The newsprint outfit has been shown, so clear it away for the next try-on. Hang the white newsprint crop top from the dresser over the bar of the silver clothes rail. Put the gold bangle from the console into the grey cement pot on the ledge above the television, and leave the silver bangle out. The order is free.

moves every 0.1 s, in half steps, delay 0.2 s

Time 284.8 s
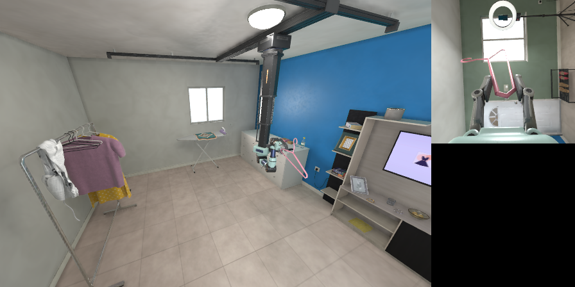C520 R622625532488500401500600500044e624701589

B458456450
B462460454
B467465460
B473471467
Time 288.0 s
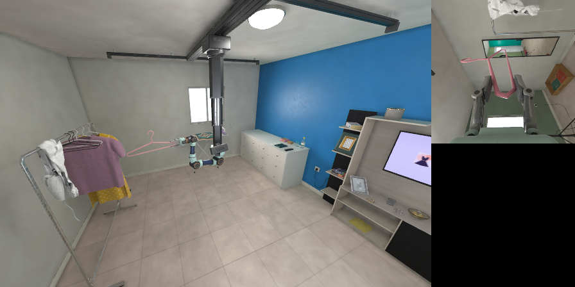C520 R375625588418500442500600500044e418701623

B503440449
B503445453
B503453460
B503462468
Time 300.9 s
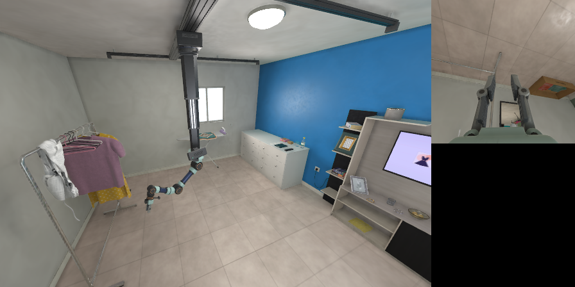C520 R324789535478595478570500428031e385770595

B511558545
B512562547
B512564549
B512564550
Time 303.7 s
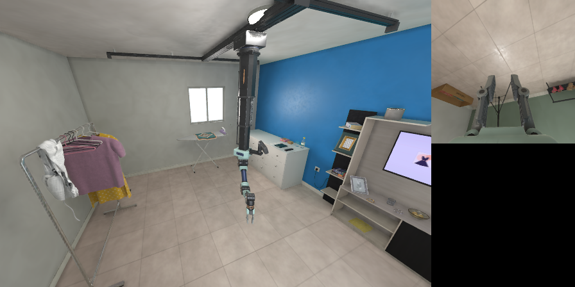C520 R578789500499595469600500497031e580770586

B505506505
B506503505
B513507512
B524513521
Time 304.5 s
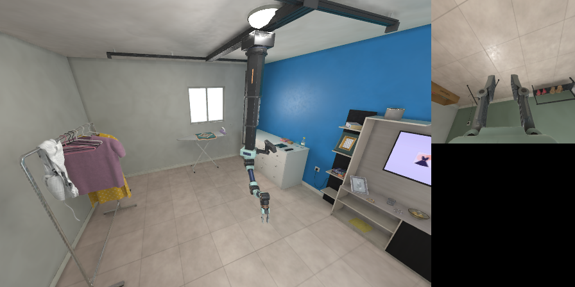C520 R615789500502595469600500508031e609770586

B555533549
B555533548
B555533548
B551531545
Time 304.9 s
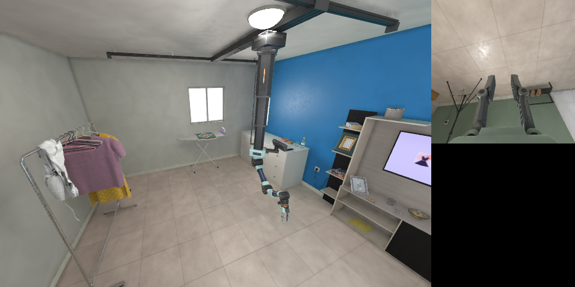C520 R666789505507595470598500522031e647770588

B548529543
B541524537
B534519530
B526515523
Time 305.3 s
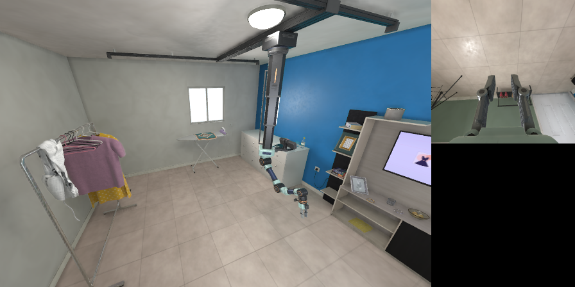C520 R711789516511595471594500535031e681770596

B517510515
B508504506
B506501504
B514501510
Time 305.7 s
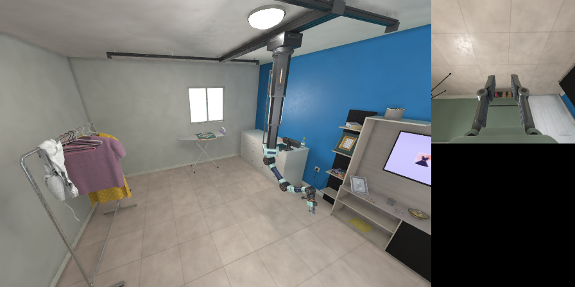C520 R727789521512595472592500539031e693770599

B526502520
B538504529
B547505535
B554506540
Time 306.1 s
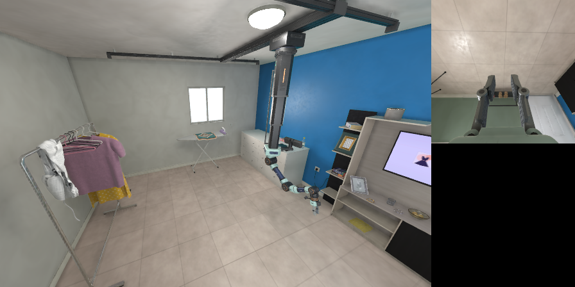C520 R745789523514595472590500544031e707770600

B559507544
B563508547
B564509549
B564509549
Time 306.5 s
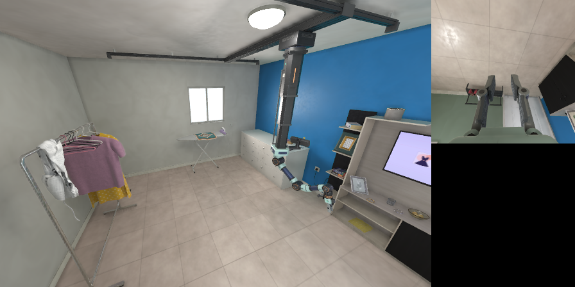C520 R789789533517595474583500556031e741770604

B560508546
B556507542
B551506538
B541504531
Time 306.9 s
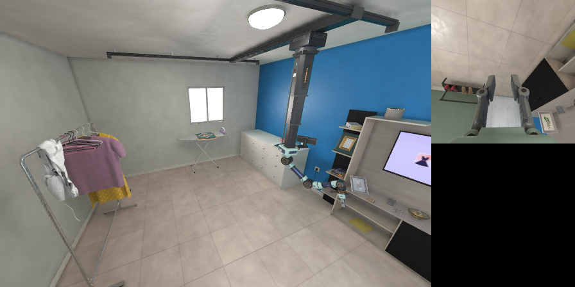C520 R834789551520595477574500567031e776770615

B532503525
B521502517
B510501508
B506499504
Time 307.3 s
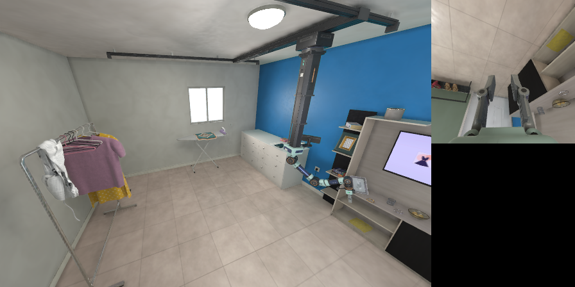C520 R858789564522595479569500573031e795770622

B511496509
B522493518
B534489526
B545486533
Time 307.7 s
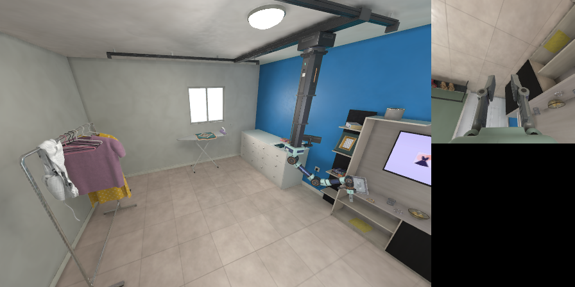C520 R865789567523595479566500575031e802770624

B552485538
B558483544
B560482546
B561482547
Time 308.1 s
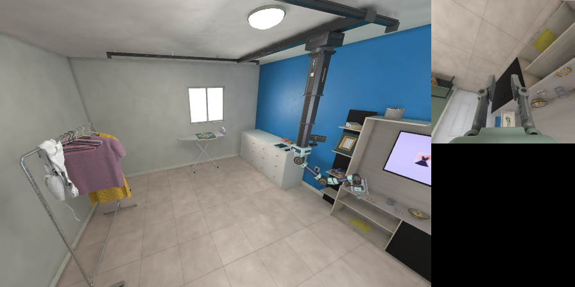C520 R900789580525595482557500582031e830770629

B563482548
B560487546
B557492543
B541496538
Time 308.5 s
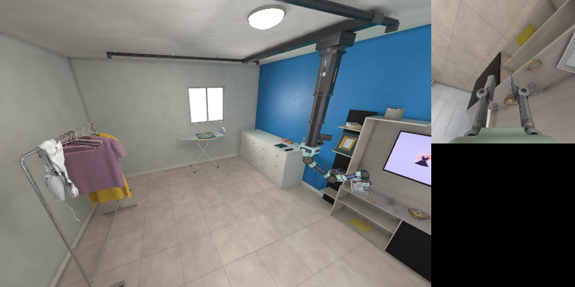C520 R940789603528595486545500589031e863770642

B517498532
B500500525
B498501517
B499500509
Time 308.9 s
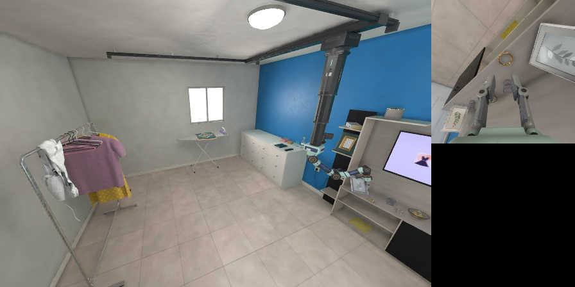C520 R956789622528595489536500593031e876770652

hold
hold
hold
hold
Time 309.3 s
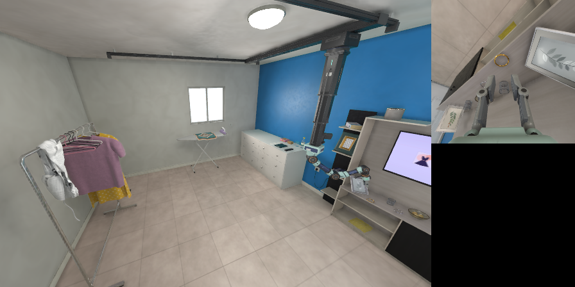C520 R957789624529595489534500594031e876770653

hold
hold
hold
hold
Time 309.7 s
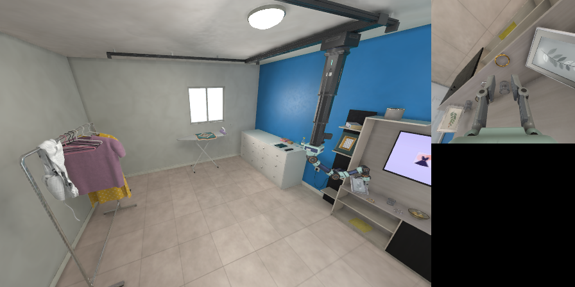C520 R957789624529595489534500594031e876770653

R510520490497500494500
R522544479495502487500
R530566468494504480500
R540582460492504476500
R542588457491504475500
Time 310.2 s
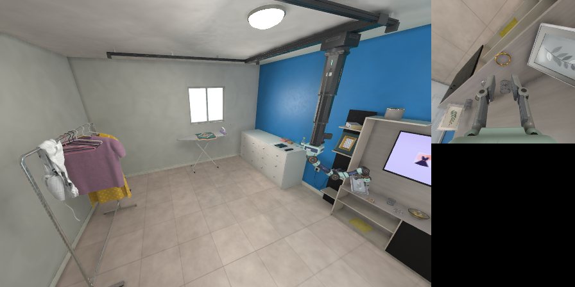C520 R960795621535593487535500594031e874773653

R544590456489504474500
R538582462489502474500
R534576466489502476500
R525564476491502481500
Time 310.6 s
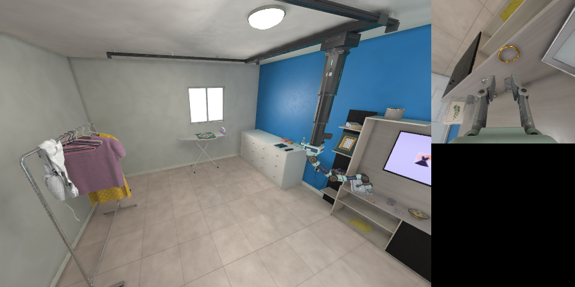C520 R969815612550584480538500593031e870777652

R518554487494502483500
R511546494495500487500
R508540497495500490500
R506524497
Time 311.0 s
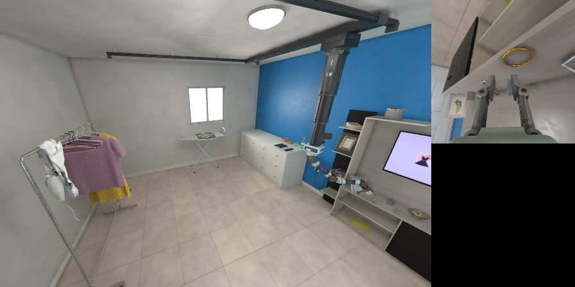C520 R974828607560576475539500592031e869777652

R501508501500500497500
hold
hold
hold
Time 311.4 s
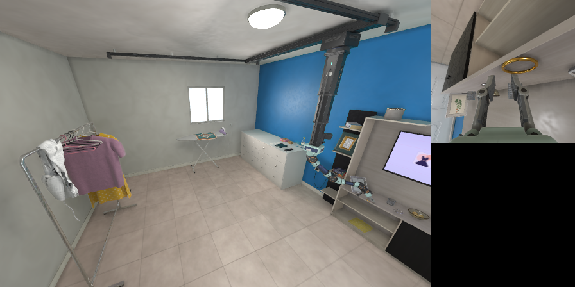C520 R975832607563573474539500592031e869778652

R501504499
R501508499
R501510499
R500510500
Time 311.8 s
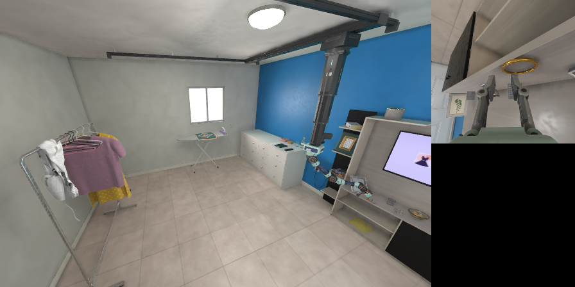C520 R975833607563573474539500592031e870777652

R500510500
R500510500
R500510500
R500510500
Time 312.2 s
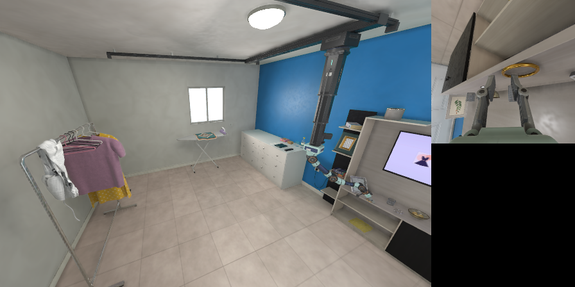C520 R975835607563573474539500592031e870776651

R500510500
R500510500
R500500500
hold
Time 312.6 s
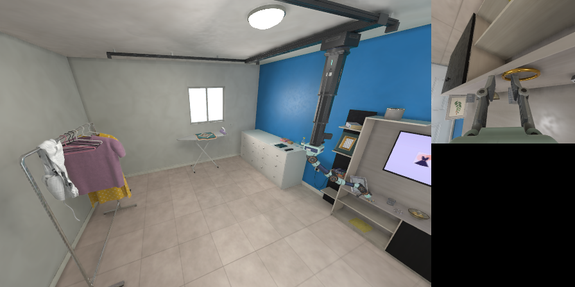C520 R976837607563573474539500592031e871776651

hold
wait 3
R500500500500500500469
hold
R500498497
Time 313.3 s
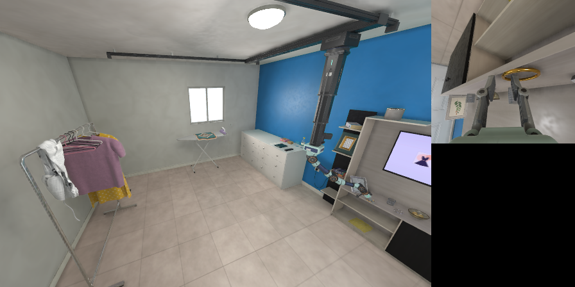C520 R976837607563573474539500592030e871776651

hold
R500500500
hold
hold
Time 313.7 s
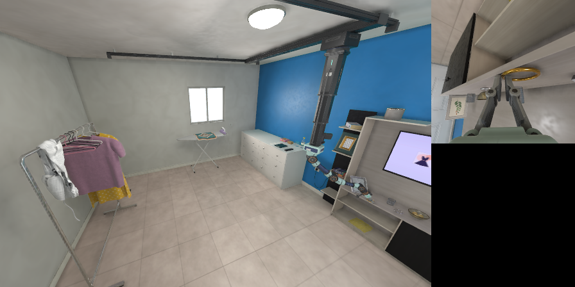C520 R975836606563573474539500592006e871776651

R493476502
R486448506499500499500
R478426512497498500500
R474408517496494502500
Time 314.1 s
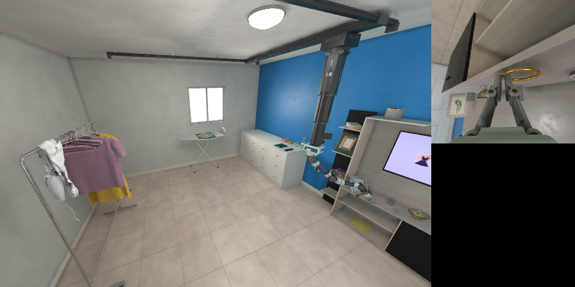C520 R974831607563573474539500592006e867780652

R471398522492490503500
R468396528487486502500
R469402534485482502500
R467400535483480503500
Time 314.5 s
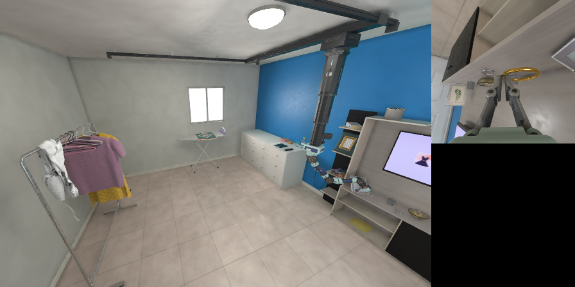C520 R967810612564572473532506594006e861786656

R469402534482478505500
R470402535480478504500
R474400533479476502500
R480400530476474499500
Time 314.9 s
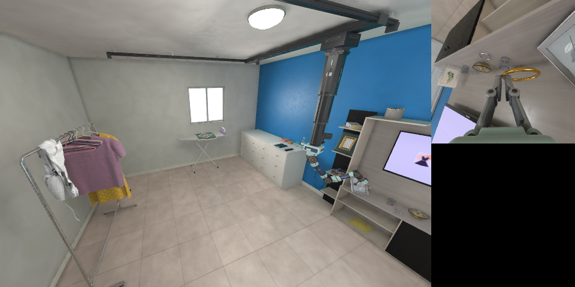C520 R960788620567570474517521596006e860788658

R488402524473474497500
R494410519473474497500
R498412517473474497500
R501416517472474495500
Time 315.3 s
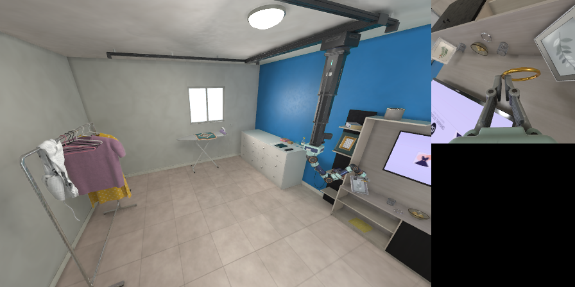C520 R956767625573563474499539592006e864785658

R501416517472474495500
R498416517472474495500
R498414517473472494500
R498416517474472495500
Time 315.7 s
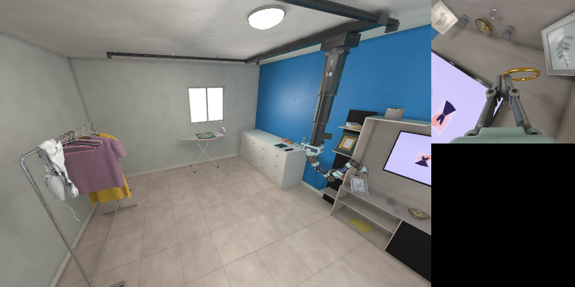C520 R956748629580556476483558580006e869779657

R498416517473474497500
R499416518472474495500
R498414520473474494500
R498418517474474495500
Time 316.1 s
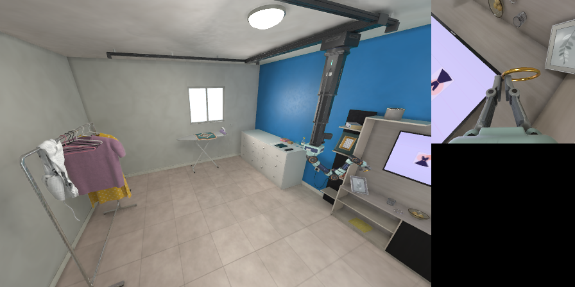C520 R956730633586549482471574561006e876771654

R498418517473474494500
R498416517474474492500
R496408519476472491500
R494402519477472490500
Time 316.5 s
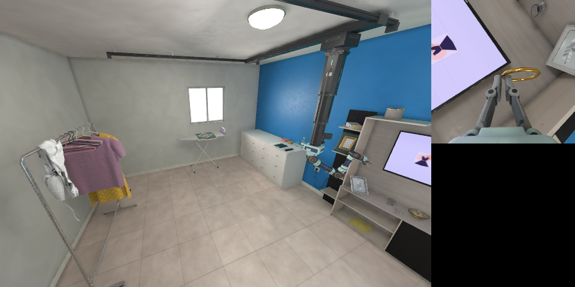C520 R955711637590542491464585538006e882760650

R491394522478472488500
R491394524483472486500
R491392524485472484500
R490390523487472482500
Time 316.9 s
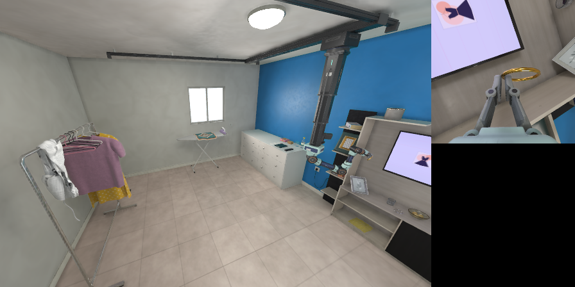C520 R953689642594534504466593516006e886744645

R490394523485472484500
R489402520485474484500
R493426516490480488500
R495450512494486492500
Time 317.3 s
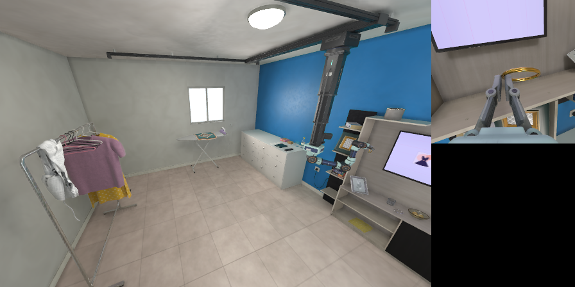C520 R951665647595524520476597499006e887727640

R497474506497492494500
R499492501
hold
hold
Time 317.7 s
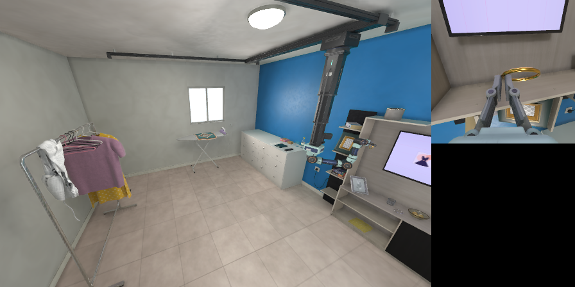C520 R951658649594521526480598494006e887722638

hold
R500496500
R500490500e500490500
R500484500e500484500
R500480500e500480500
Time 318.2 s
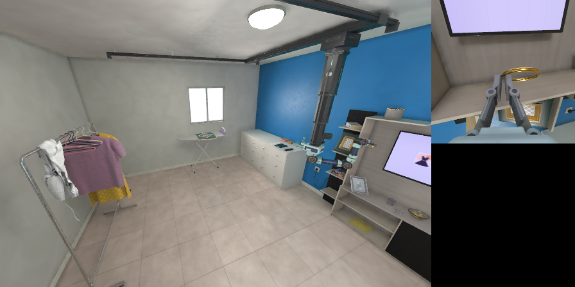C520 R951657649594521526480598494006e887721638

R500474500e500474500
R500466500e500466500
R501460499e500460500
R500456500e500456500
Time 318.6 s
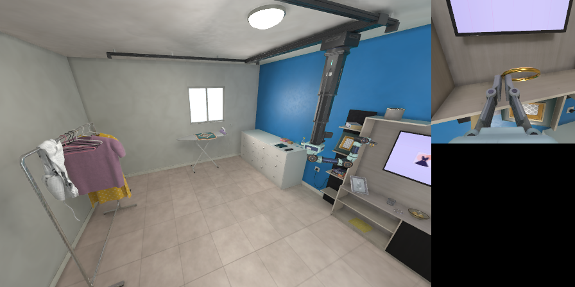C520 R950651649594521526480598494006e887715638

R500452500e500454500
R500456500e500458500
R500468500e499470501
R500462500e500464500
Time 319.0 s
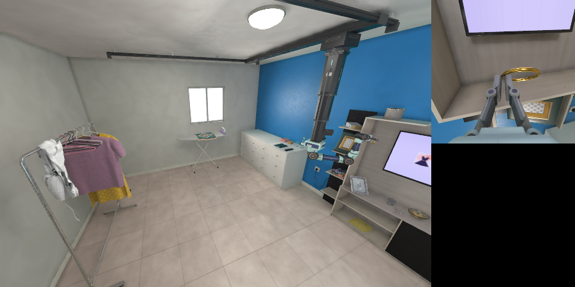C520 R951641648594521526480598494006e887705638

R500464500e499464501
R500462500e500462500
R500460500e500460500
R500458500e500458500
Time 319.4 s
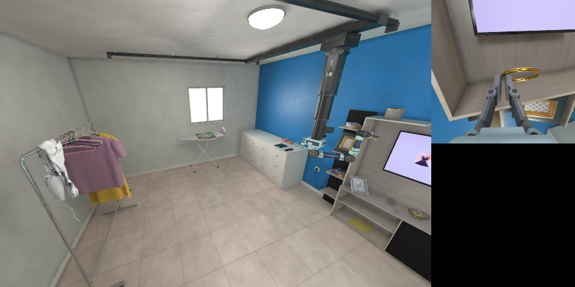C520 R951633648594521526480598494006e887697638

R500460500e499462501
R500460500e500460500
R500460500e500460500
R500462500e500462500
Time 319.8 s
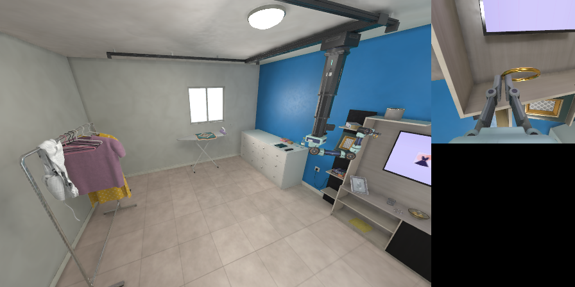C520 R951624649594521526480598494006e887688638

R500462500e500462500
R500462500e500462500
R500462500e499464501
R500460500e499462501
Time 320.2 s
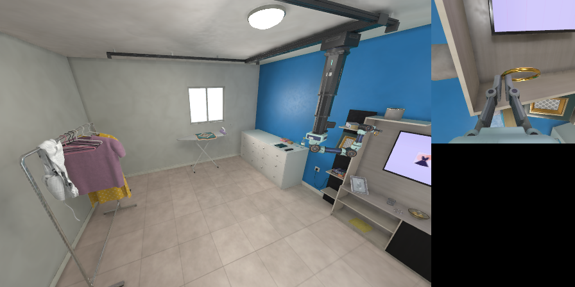C520 R951616649594521526480598494006e887679638

R500456500e500456500
R500454500e500456500
R500464500e499464501
R500464500e500464500
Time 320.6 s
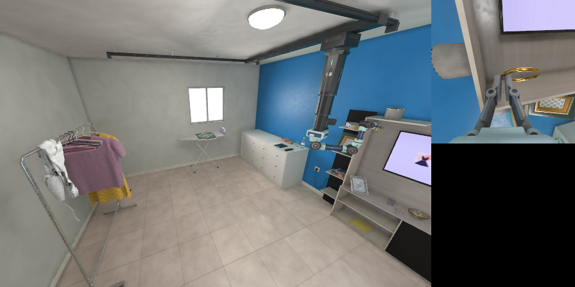C520 R951606649594521526480598494006e887670638

R500462500e500462500
R500460500e500460500
R500462500e500462500
R500462500e500462500
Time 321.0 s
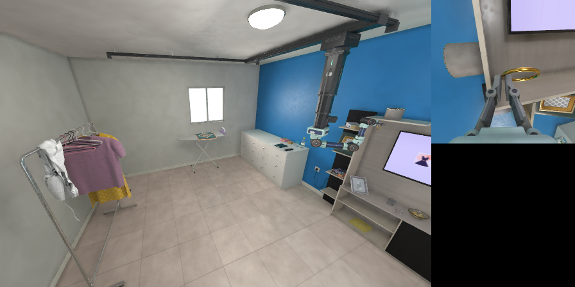C520 R951598648594521526480598494006e887662638

R500462500e499464501
R500454500e500456500
R500462500e499462501
R500460500e500460500
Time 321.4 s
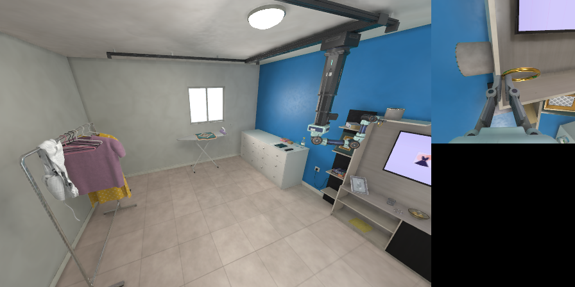C520 R951589649594521526480598494006e887653638

R500458500e500458500
R500456500e500458500
R500464500e499464501
R500464500e500464500
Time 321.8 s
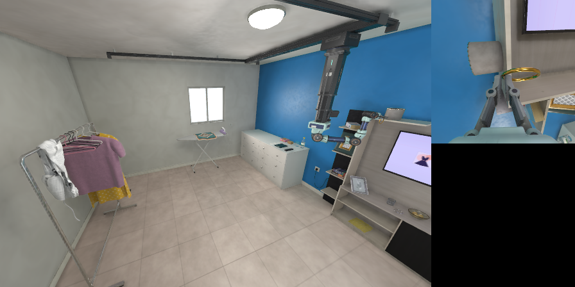C520 R951580649594521526480598494006e887644638

R500460500e499462501
R500460500e500460500
R500460500e500460500
R500462500e499462499
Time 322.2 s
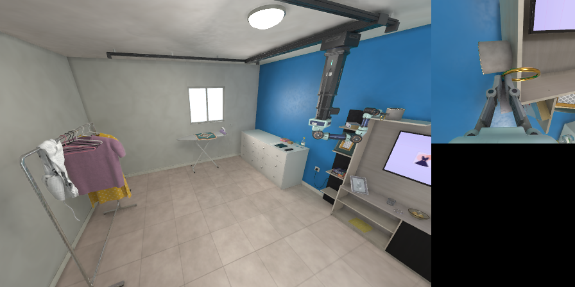C520 R951572649594521526480598494006e887635638

R500460500e500460500
R500462500e499464501
R500468500e499468501
R500476500e499478499
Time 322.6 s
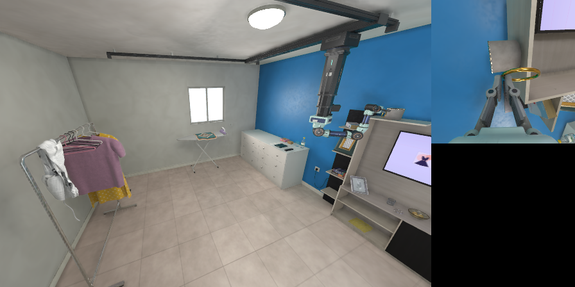C520 R951563649594521526480598494006e887627638

R500480500
R500486500
R500492500e500494500
hold
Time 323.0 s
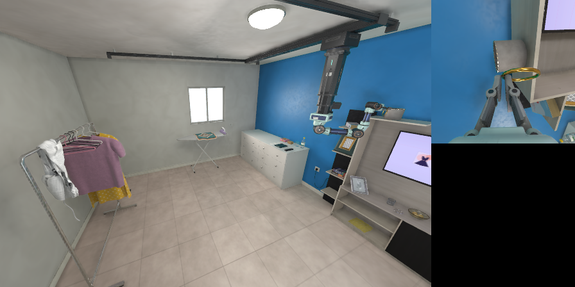C520 R951559648594521526480598494006e887623638

hold
hold
hold
R500496500
R500490500e500490500
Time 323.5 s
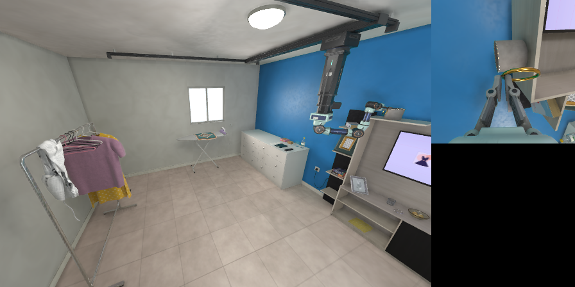C520 R951559648594521526480598494006e887622638

R500482500e500482500
R500470500e500470500
R500460500e500460500
R500450500e500452500
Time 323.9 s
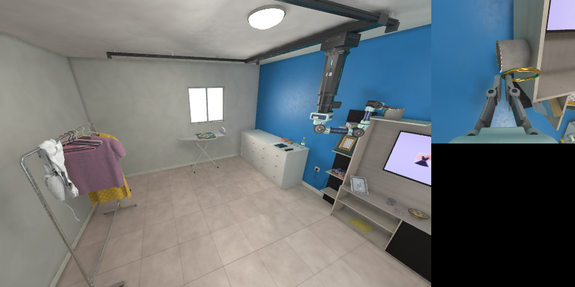C520 R951555649594521526480598494006e887618638

R500454500e500454500
R500456500e500458500
R500462500e499464501
R500464500e499466501
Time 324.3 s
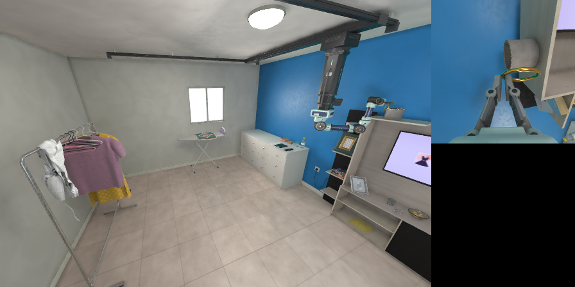C520 R951544649594521526480598494006e887608638

R500458500e500460500
R500462500e500462500
R500470500e500470500
R500470500e499472501
